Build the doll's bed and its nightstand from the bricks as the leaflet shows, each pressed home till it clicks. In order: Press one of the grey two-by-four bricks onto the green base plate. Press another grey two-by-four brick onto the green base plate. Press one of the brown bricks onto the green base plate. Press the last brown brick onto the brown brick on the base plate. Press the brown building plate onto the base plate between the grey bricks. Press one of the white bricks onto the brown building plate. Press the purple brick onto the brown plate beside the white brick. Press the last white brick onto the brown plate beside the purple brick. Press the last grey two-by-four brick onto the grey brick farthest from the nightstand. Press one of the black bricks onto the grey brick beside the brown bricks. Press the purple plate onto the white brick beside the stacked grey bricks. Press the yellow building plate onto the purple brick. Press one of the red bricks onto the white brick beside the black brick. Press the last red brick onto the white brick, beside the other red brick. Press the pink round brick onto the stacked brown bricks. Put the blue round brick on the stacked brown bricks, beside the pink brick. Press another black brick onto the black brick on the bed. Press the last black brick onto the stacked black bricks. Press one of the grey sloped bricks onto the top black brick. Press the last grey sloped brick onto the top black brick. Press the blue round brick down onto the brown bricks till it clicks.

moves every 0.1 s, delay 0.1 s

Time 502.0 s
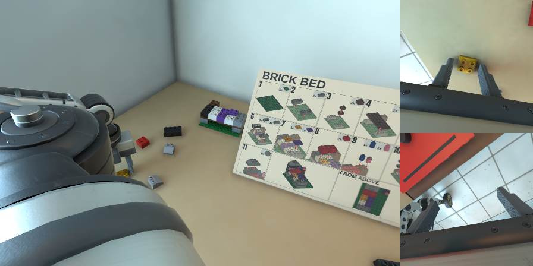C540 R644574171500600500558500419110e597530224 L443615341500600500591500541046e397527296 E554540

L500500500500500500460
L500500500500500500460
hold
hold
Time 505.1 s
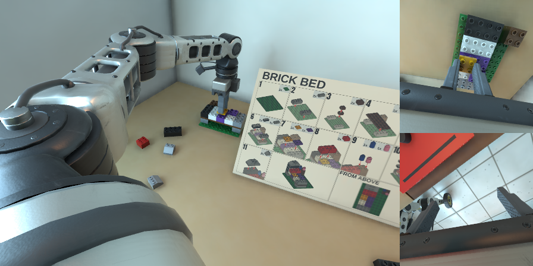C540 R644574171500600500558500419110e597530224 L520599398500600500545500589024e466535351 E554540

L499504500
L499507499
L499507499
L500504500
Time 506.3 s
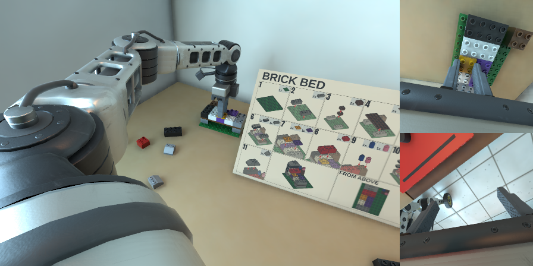C539 R644574171500600500558500419110e597530225 L520603399500600500544500590025e467537352 E554540

L500507500
L500501500
L500500500
hold
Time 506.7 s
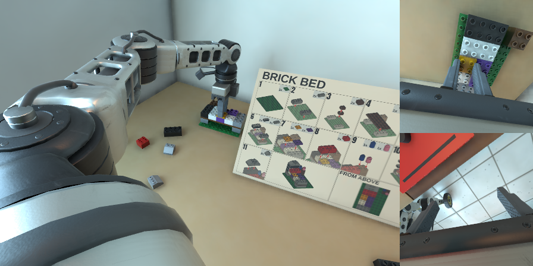C540 R644574171500600500558500419110e597530224 L520603398500600500545500590024e466536351 E554540

hold
L500500500500500500510
L500500499500500500506
hold
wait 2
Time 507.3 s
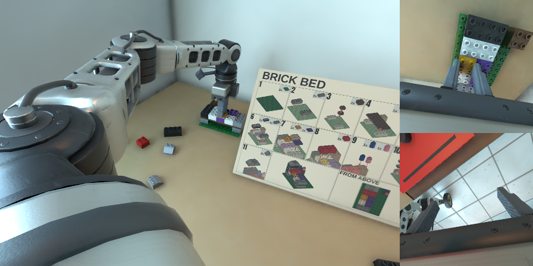C540 R644574171500600500558500419110e597530224 L520603398500600500545500590024e466536351 E554540

hold
L498499500
L492492499
L484485496
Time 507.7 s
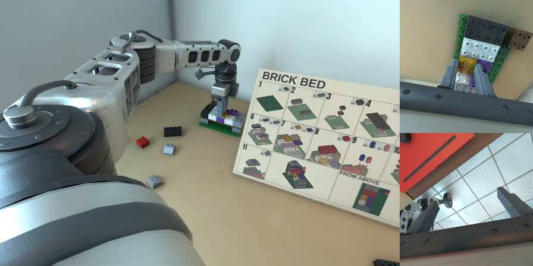C540 R644574171500600500558500419110e597530224 L519602398500600500545500589030e466536351 E554540

L469485491
L455490487500499500523
L446495486500498500500
L444498485
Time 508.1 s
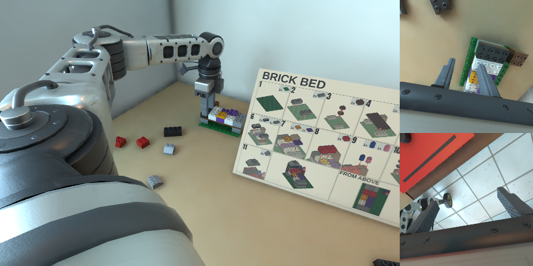C540 R644574171500600500558500419110e597530224 L504597394500600501544499590053e451534349 E554540

L444499484499498500500
L444500484
L444502485499498500500
Re501500500 L444503485e461500471
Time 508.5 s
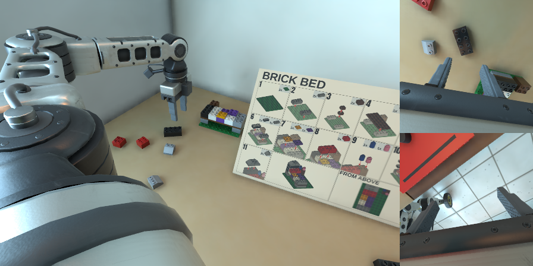C540 R644574171500600500558500419110e597530224 L479596387501600500541499591053e429533340 E554540

L445504485500498501500e464500470
L445505485500498501500e467499467
L444507485499498500500e471499467
L445509485499498500500e475499467
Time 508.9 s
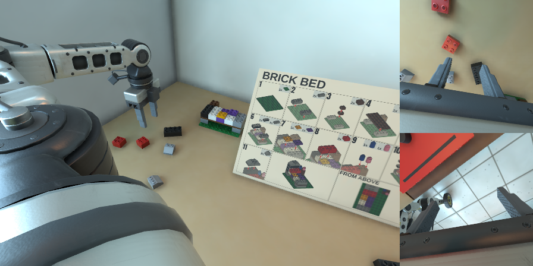C540 R644574171500600500558500419110e597530224 L454598381500600500539500592053e412532326 E554540

L450512486e480499471
L456514488500499500500
L468516491
L480516494500499501500
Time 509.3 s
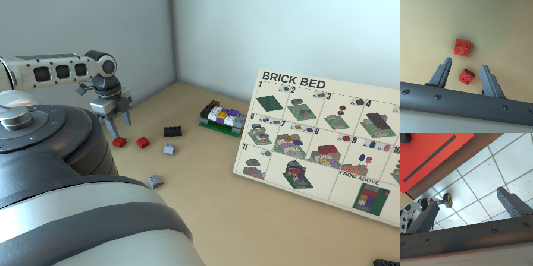C540 R644574171500600500558500419110e597530224 L434604375501600500537500593053e403532313 E554540

L491510498
hold
L500500500500500500500
hold
L500501500
L500506500
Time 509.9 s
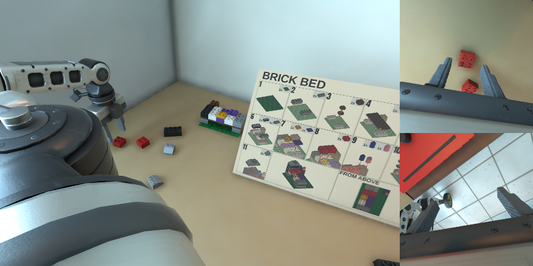C540 R644574171500600500558500419110e597530224 L430607374500600500536500593053e402532311 E554540

L500512500
L501516500
L501516501
L500511501
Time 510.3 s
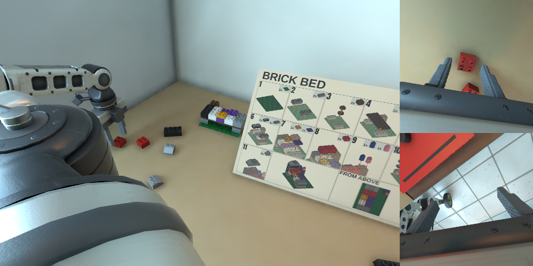C540 R644574171500600500558500419110e597530224 L430612374500600500536500593053e403532312 E554540

L500506500
hold
hold
L500500500500500500460
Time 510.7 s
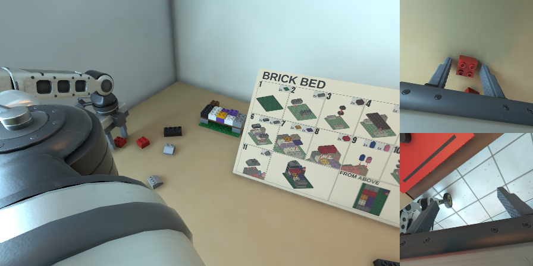C540 R644574171500600500558500419110e597530224 L430615374500600500536500593053e404533313 E554540

L500500500500500500460
L500500500500500500461
hold
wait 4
L507489503
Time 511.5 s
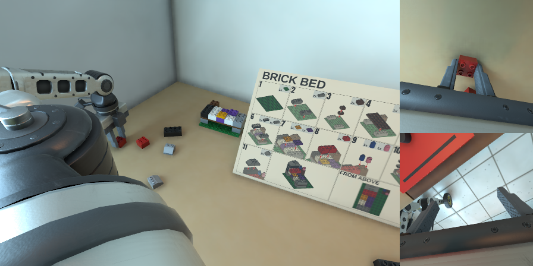C540 R644574171500600500558500419110e597530224 L430615374500600500536500593030e404533313 E554540

L517478506e502501503
L534474511500501500500
L548476517500502500500
L555479520
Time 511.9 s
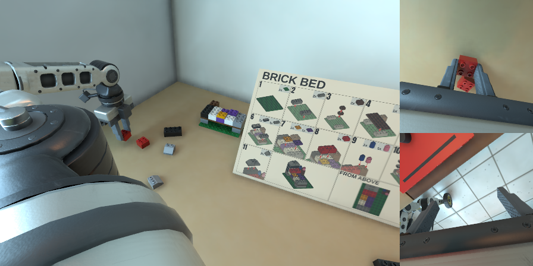C540 R644574171500600500558500419110e597530224 L438608377500600500537500593030e405533316 E554540

L558481520500502500500
L559482520500503500500
L559484521
L560486521500502499500
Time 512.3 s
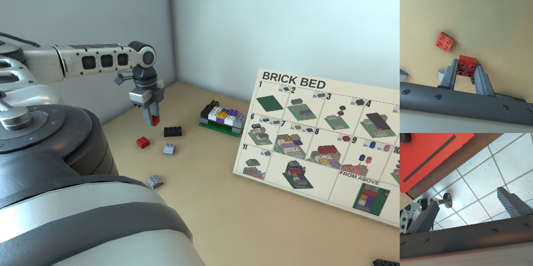C540 R644574171500600500558500419110e597530224 L463599386500600500540500592030e418532331 E554540

L560487521500503499500
L560488521501503500500
L560491521e554498525
L557497520501502500500e556497520
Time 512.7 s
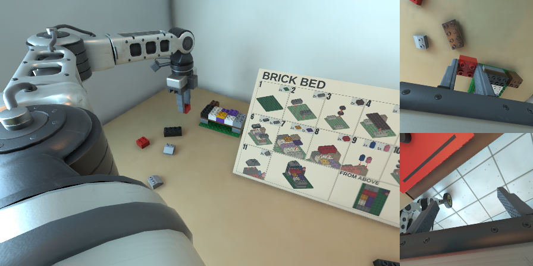C540 R644574171500600500558500419110e597530224 L493593396500600500544500590030e444533347 E554540

L552504518e554500514
L534514512e539504508
L516520506
L503515503
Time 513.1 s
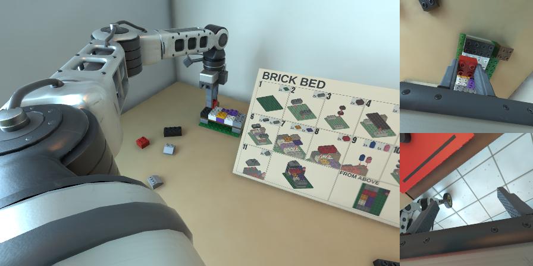C540 R644574171500600500558500419110e597530224 L511595402500600500545500589030e460533351 E554540

L500505501
hold
hold
hold
hold
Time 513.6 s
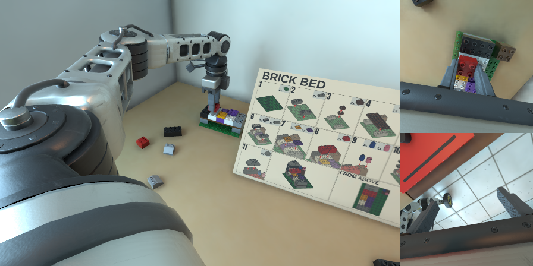C540 R644574171500600500558500419110e597530224 L512598402500600500545500589030e462534351 E554540

L499504499500501500500
L499508499
L501507499
L502504499
L502504499
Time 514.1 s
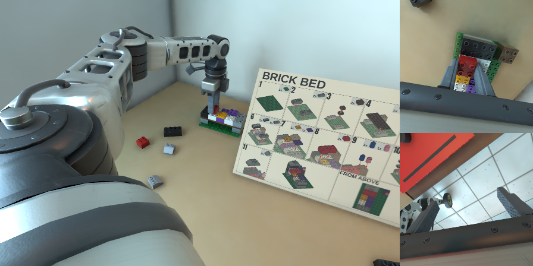C540 R644574171500600500558500419110e597530224 L512601402500600500546500589030e462535351 E554540

L501505499
L500505500
L500507500
L500512500
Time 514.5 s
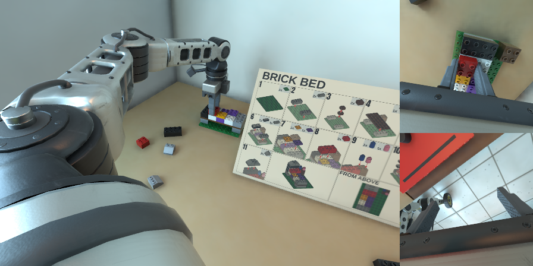C540 R644574171500600500558500419110e597530224 L513602402500600500545499589030e462536351 E554540

L500515500
L499514500
L499513500
L499507500
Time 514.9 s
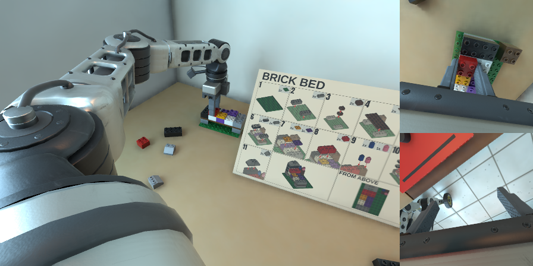C539 R644575171500600500558500419110e597530225 L513603402500600501545499589030e463536352 E554540

L500502500
L500500500
hold
hold
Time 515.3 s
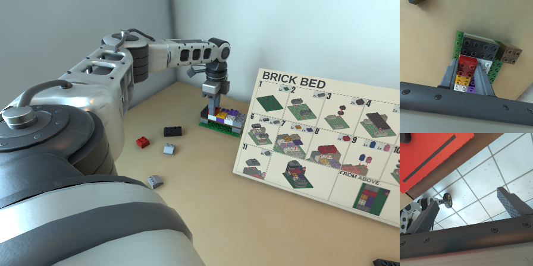C540 R644574171500600500558500419110e597530224 L513602402500600500545499589030e462536351 E554540

L500500500499500500510
L500500500499500500507
hold
hold
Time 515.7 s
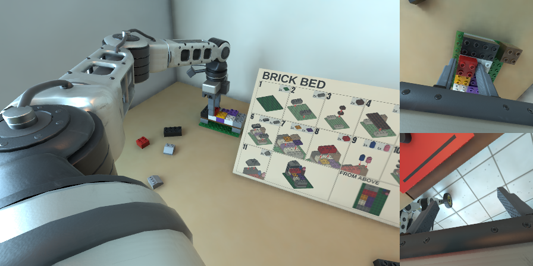C540 R644574171500600500558500419110e597530224 L513602402500600500545500589037e462536351 E554540

L499498500
L497488499
L492478496501501500500
L476481488501503500500
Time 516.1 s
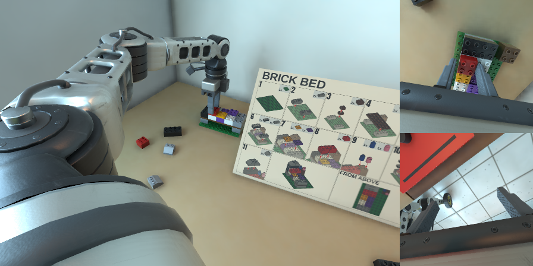C540 R644574171500600500558500419110e597530224 L512599401500600500546500589037e461535351 E554540

L458490481500505500516
L447498477499506500500
L445503475499507500500
L445507474499508500500
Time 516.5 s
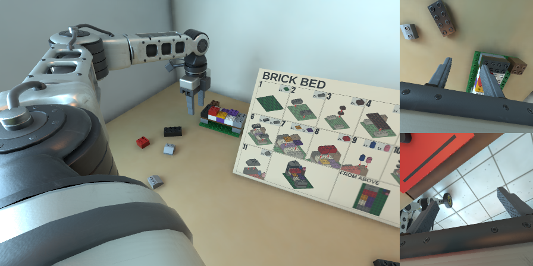C540 R644574171500600500558500419110e597530224 L493595393500600500552499585053e442533347 E554540

L445509475499508500500
Re501500500 L445511475499508500500e456500468
L446512475500507501500e460500467
L451513477500507500500e466499467
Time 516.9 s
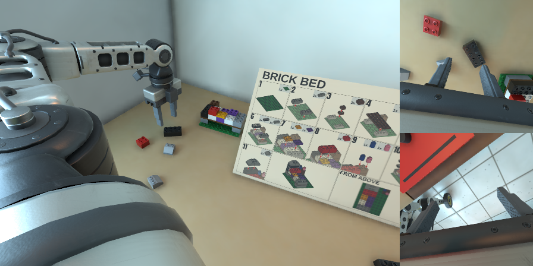C540 R644574171500600500558500419110e597530224 L469599382500600500562500578053e421532334 E554540

L456515479499506500500e472499470
L466516484499504500500
L478515490
L490509495500501501500
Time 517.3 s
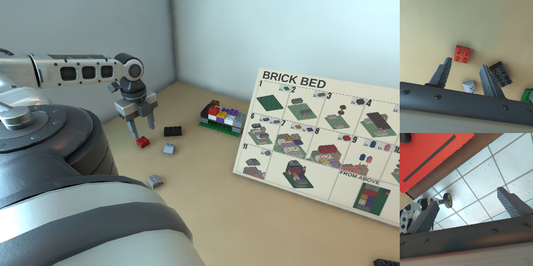C540 R644574171500600500558500419110e597530224 L452605374501600500568500573053e408532321 E554540

L497503499
hold
hold
L500507500
L500513500
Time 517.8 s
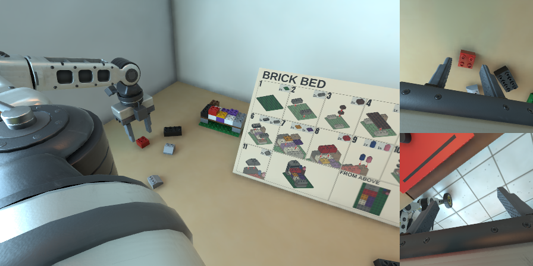C540 R644574171500600500558500419110e597530224 L451607374500600500568500573053e407532319 E554540

L500516500
L500515500
L500511500
L500507500
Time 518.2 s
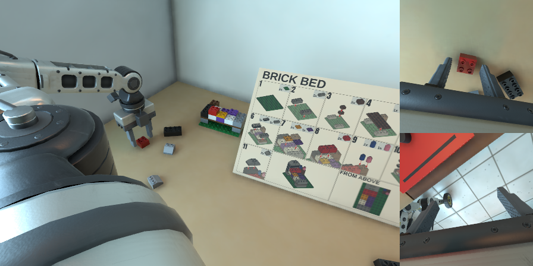C540 R644574171500600500558500419110e597530224 L451613374500600500568500573053e409532321 E554540

hold
hold
L500500500500499500460
L500500500500499500460
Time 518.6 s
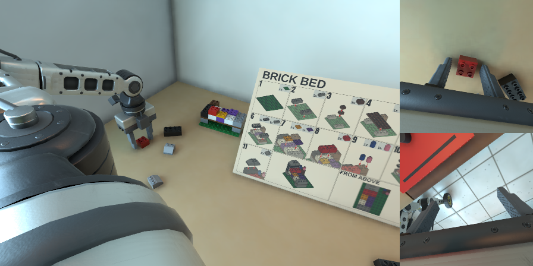C540 R644574171500600500558500419110e597530224 L451615374500600500568500573053e409532322 E554540

L500500500500500500464
hold
hold
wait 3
L505489503500502500500
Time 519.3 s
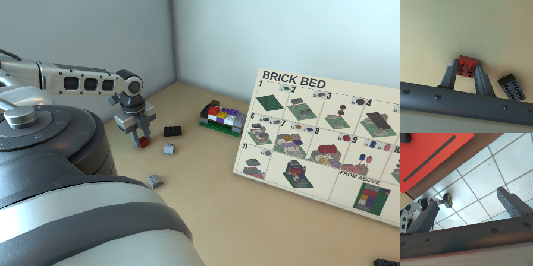C540 R644574171500600500558500419110e597530224 L451615374500600500568500573030e409532322 E554540

L512479507500506500500
L526476514500513500500
L538477521500519500500
L545479525499525500500
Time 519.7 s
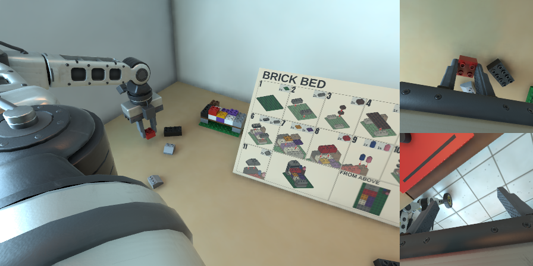C540 R644574171500600500558500419110e597530224 L459607378500600500578500563030e411532325 E554540

L547481526500528500500
L548482526500530500500
L549483526500531500500
L549484527500531500500e545499526
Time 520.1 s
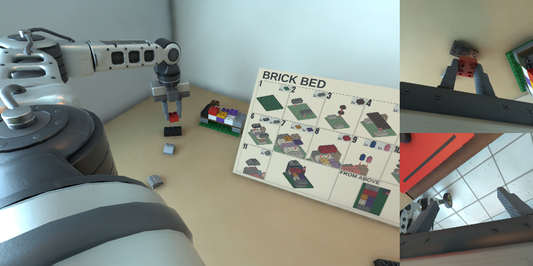C540 R644574171500600500558500419110e597530224 L479598389500600499597500525030e426533338 E554540

L549486528501531500500e549496524
L550487528501531500500e554495521
L549489527501529500500e557498516
L546493525501525500500e559500511
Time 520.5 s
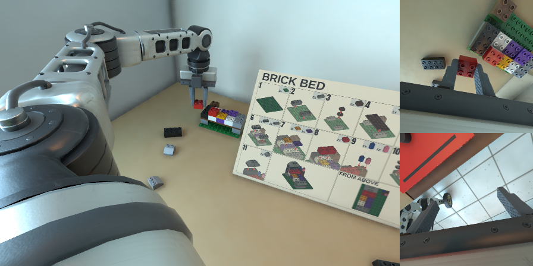C540 R644575171500600500558500419110e597530224 L504592402500600499596500473030e455532350 E554540

L541498523501520500500e560501506
L527508516501512500500e543503501
L513516508501505500500
L503512504
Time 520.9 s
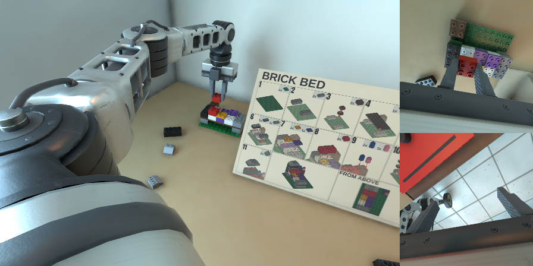C540 R644574171500600500558500419110e597530224 L516593409500600500589500455030e472533351 E554540

L500504501
L499500500500500500500
hold
hold
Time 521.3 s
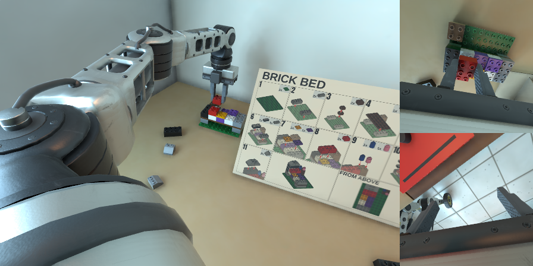C540 R644574171500600500558500419110e597530224 L516595409500600500589500454030e474534351 E554540

L500505500
L500510500
L500513500
L500512500
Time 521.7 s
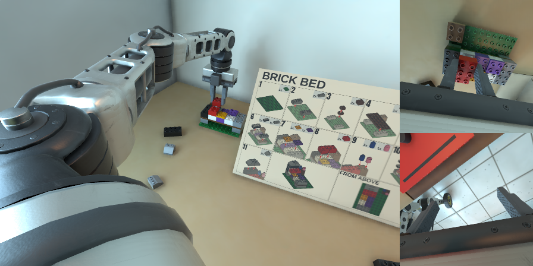C540 R644574171500600500558500419110e597530224 L516598409500600500589500454030e475535351 E554540

L500508499
L499504498
L499504498
L499505499
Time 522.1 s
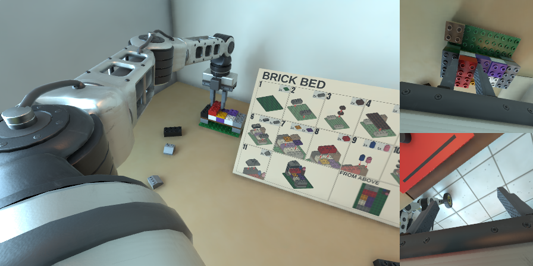C540 R644574171500600500558500419110e597530224 L516601409500600500589500454030e474536351 E554540

L500506500
L500508500
L500512500
L500515500
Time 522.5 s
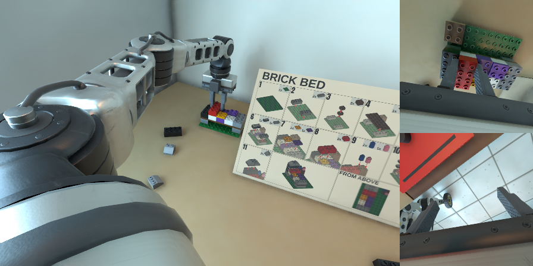C540 R644574171500600500558500419110e597530225 L516603409500600500589500455030e474537351 E554540

L500514500
hold
L500508500
L500502500
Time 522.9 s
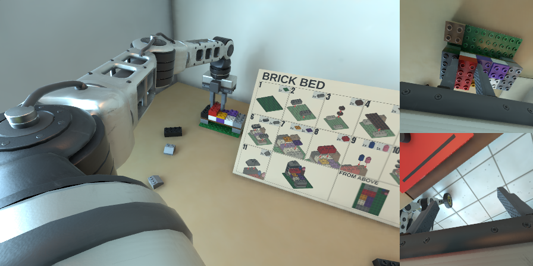C539 R644575171500600500558500419110e597530225 L516603410500600500589500455030e475538352 E554540

L500501500
hold
hold
L500501500500501500510
L500501500500500500507
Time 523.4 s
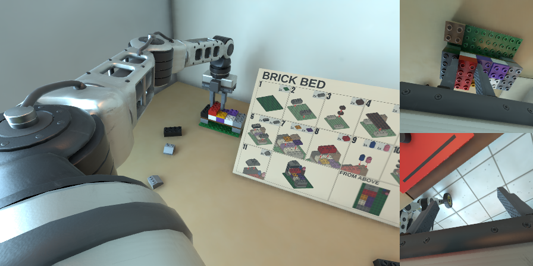C540 R644574171500600500558500419110e597530224 L516603409500600500589500454030e474537351 E554540

hold
hold
L500497500
L500484499
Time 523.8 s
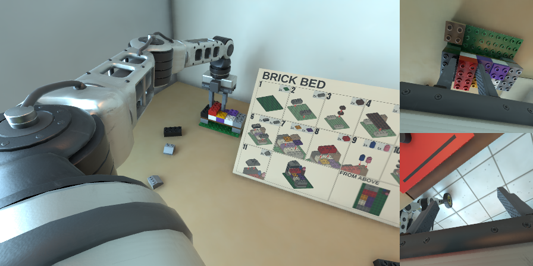C540 R644574171500600500558500419110e597530224 L516603409500600500589500455037e474537351 E554540

L500470496499501500500
L497460483498502501500
L495457468497502502500e467480499
L494465453496502502500e461485497
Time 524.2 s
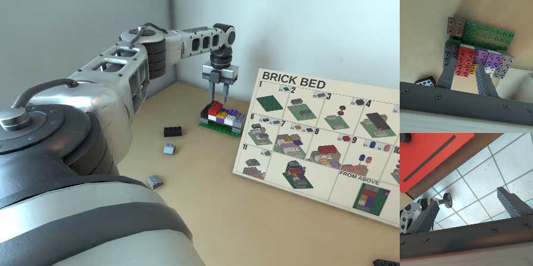C540 R644574171500600500558500419110e597530224 L516592406500600499588500453037e469533351 E554540

L495477441495502502500e462491495
L497488436495502503500
L500493434495503503500
L504499434494503503500
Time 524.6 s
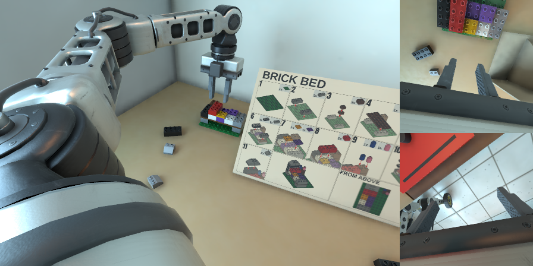C540 R644574171500600500558500419110e597530224 L514580382496600494587500450037e453528350 E554540

L506503433494503503500
L509505434494503503500
L511507434494503503500
L514509435494503503500e518500504
